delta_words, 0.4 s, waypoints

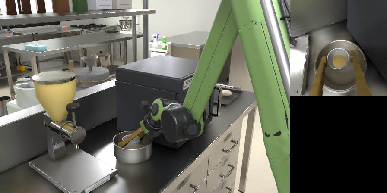R -57 526 971, -48 71 52, 73 -1 68, 79. Camera 577, 0 33 94, 100 0 0

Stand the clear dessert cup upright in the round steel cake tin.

R right 24 up 65 near 25 tipaway 0
